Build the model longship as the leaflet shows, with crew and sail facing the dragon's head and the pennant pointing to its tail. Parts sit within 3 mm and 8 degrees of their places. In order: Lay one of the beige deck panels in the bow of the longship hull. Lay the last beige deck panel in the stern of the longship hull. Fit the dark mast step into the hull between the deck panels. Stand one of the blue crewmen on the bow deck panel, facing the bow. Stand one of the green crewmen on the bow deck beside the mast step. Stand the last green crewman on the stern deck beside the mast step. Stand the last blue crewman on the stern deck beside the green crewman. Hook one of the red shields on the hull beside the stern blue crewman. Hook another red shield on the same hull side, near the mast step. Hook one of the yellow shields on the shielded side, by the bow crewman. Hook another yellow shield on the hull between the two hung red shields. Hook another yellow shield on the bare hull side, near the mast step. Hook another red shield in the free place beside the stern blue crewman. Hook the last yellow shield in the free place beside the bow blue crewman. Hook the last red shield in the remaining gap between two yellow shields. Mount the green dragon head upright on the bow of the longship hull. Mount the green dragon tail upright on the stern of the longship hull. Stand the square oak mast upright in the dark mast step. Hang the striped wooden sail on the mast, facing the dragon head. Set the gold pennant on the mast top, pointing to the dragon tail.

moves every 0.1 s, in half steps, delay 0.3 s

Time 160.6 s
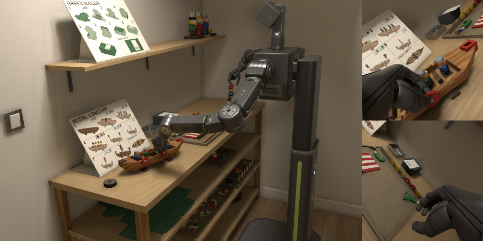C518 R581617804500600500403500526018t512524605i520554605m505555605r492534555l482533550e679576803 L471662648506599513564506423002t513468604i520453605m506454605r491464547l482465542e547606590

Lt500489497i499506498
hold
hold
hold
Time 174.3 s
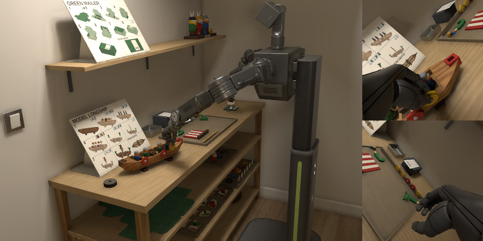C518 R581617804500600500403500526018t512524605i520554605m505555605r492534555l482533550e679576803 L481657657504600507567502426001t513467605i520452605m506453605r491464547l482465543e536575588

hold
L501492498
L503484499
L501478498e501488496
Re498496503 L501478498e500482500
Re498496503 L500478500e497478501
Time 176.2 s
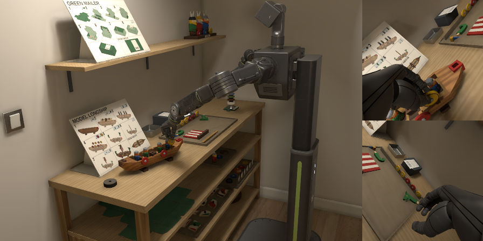C518 R581617804500600500403500526018t512524605i520554605m505555605r492534555l482533550e679575803 L481649657504600507567502426001t513467605i520452605m505453605r491464547l482465543e537570587

L509524497496506509500
L509536497494504508500
L506536499497502505500
L504526498
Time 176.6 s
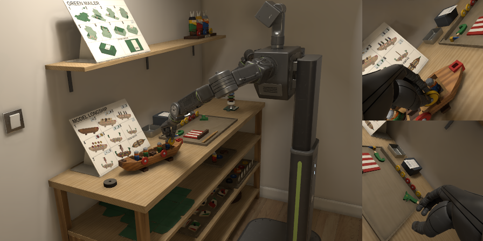C518 R581617804500600500403500526018t512524605i520554605m505555605r492534555l482533550e679575803 L481651657502600506566503425001t513467605i520452605m505453605r491464547l482465543e537571587

L503514499
hold
hold
hold
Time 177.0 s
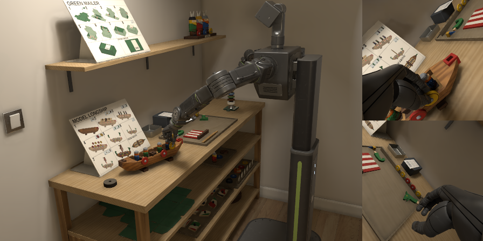C518 R581617804500600500403500526018t512524605i520554605m505555605r492534555l482533550e679575803 L482656656500600504565504424001t513467605i520452605m505453605r491464547l482465543e535571589

L501502503507500493500
Re499500502 L499502502508498491500e487488513
hold
hold
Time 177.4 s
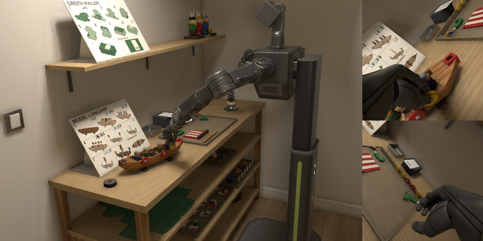C518 R581617804500600500403500526018t512524605i520554605m505555605r492534555l482533550e679575803 L482656657500600505565504424001t513467605i520452605m505453605r491464547l482465543e535571589

hold
hold
Lt500488496m500506498
hold
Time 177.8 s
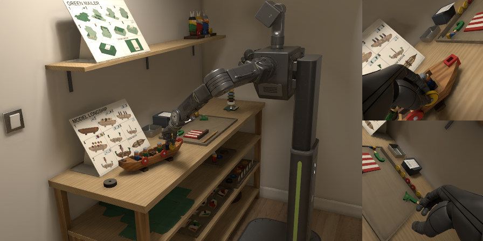C518 R581617804500600500403500526018t512524605i520554605m505555605r492534555l482533550e679575803 L482657657503600508566504425001t513467605i520452605m505453605r491464547l482465543e533569590

L500498500
L500496500
hold
hold
hold
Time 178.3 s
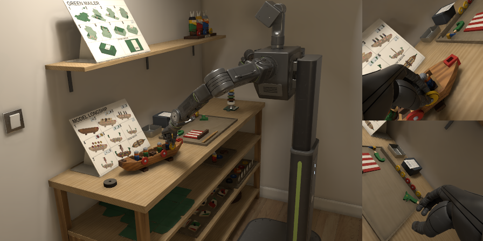C518 R581617804500600500403500526018t512524605i520554605m505555605r492534555l482533550e679575803 L482657657503600508566504425002t512467605i519453605m505453606r491464547l482465543e533569590

L502500501501498498500
L502504501501496496500
hold
L500502500501498498500
L500498500
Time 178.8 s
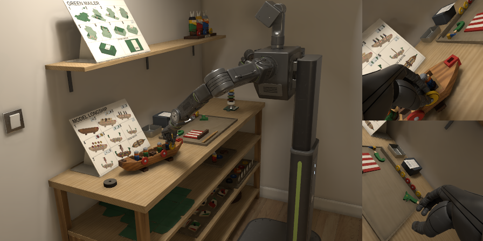C518 R581617804500600500403500526018t512524605i520554605m505555605r492534555l482533550e679575803 L481656657504600508566504425002t512467605i519453605m505453606r491464547l482465543e533569590

hold
hold
hold
L501492498
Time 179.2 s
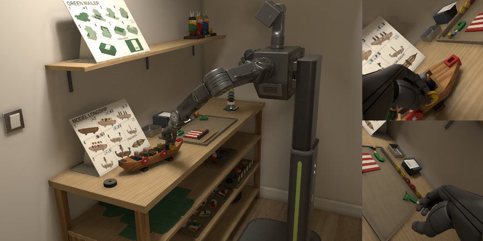C518 R581617804500600500403500526018t512524605i520554605m505555605r492534555l482533550e679575803 L481657657505599509567503426002t512467605i519453605m505453606r491464547l482465543e533569591

L501486498
L501480498
L503480499t501487495i499506498
L503482499
L503484499
